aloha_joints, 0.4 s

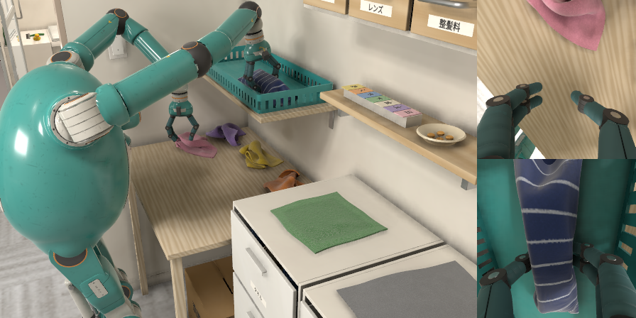R joints 114 15 -69 31 88 -95 -140, 613 9 376, 21 -1 -98, -98 1 -21, 46, tips 0 -38 146, 12 25 146, -12 25 147. L joints 110 72 -124 114 -81 51 24, 402 283 124, 0 -1 -100, 87 -49 0, 44, tips 0 31 146, 12 -30 147, -12 -30 147. Torso joints 484. Base. Camera -68 -1414 868, 34 83 -43, 92 -39 -3
[1.913, 1.255, -2.156, 1.984, -1.421, 0.897, 0.426, 0.35, 0.000, 0.031, 0.146, 0.012, -0.030, 0.147, -0.012, -0.030, 0.147, 1.994, 0.270, -1.206, 0.541, 1.528, -1.664, -2.441, 0.36, 0.000, -0.038, 0.146, 0.012, 0.025, 0.146, -0.012, 0.025, 0.147, 0.484, 0.000, 0.000, 0.000]

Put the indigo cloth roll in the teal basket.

[1.913, 1.255, -2.156, 1.984, -1.421, 0.897, 0.427, 0.35, 0.000, 0.031, 0.146, 0.012, -0.029, 0.147, -0.012, -0.030, 0.147, 1.999, 0.234, -1.201, 0.460, 1.536, -1.683, -2.486, 0.24, 0.000, -0.025, 0.144, 0.012, 0.016, 0.145, -0.012, 0.015, 0.144, 0.484, 0.000, 0.000, 0.000]
